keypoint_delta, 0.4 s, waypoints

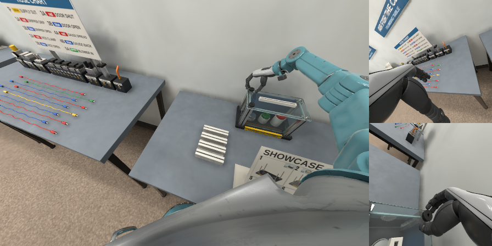R 384 426 580, 0 100 0, -64 0 76, 36, tips 15 21 125, 24 72 126, 7 72 125. L -479 177 141, 0 100 0, 34 0 -94, 96, tips 15 12 123, 21 -106 124, 4 -106 125. Base. Head -20 52. Camera 1389, 0 79 62, 100 0 0

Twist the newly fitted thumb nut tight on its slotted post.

R501500500492500509505500493t500506500i500494500m500495500 L500500500 B500500500
